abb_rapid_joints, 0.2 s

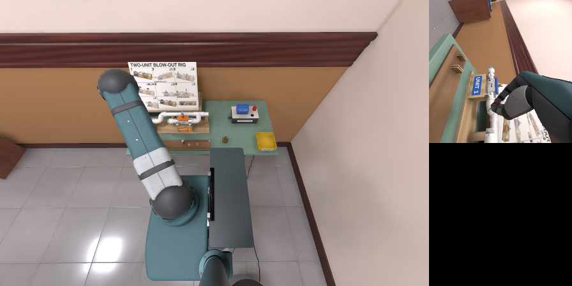R joints 60 55 131 -74 -42, 300 -446 148, -7 -70 -71, 85 -41 33, 0, tips 15 38 124, 17 53 125, 6 45 63. Torso joints 775. Base. Head -90 58. Camera -60 104 912, 0 -53 -85, -100 0 0
MoveAbsJ [60.4,54.5,130.8,-73.6,-42.0], vmax, fine, tool0;
g_MoveTo 0.0;
Set_thumb [15.4,37.9,123.6];
Set_index [16.7,53.5,125.1];
Set_middle [6.4,44.6,63.0];
Set_torso [775.3];
Set_base [0.0,0.0,0.0];
Set_head [-90.1,58.1];

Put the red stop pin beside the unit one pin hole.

MoveAbsJ [55.6,62.5,123.6,-82.0,-56.1], vmax, fine, tool0;
Set_thumb [17.0,47.2,120.5];
Set_index [18.4,43.2,121.0];
Set_middle [6.3,44.5,62.8];
